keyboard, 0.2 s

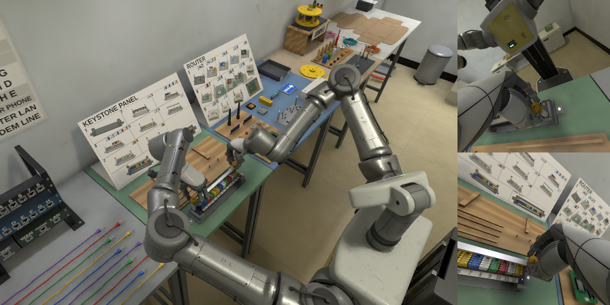R 65 903 843, -1 100 0, -55 -1 83, 16, tips 16 34 134, 25 64 134, 7 68 135, -11 47 60. L -84 904 662, 0 100 0, -93 0 38, 21, tips 15 -31 134, 26 -68 135, 6 -67 135, -11 -47 60. Base. Camera 995, 3 71 71, 100 -5 0

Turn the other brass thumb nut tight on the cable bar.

R> x15 L> d1 q4 thumb 0 1 -1 index 0 -1 0 middle 0 -1 0
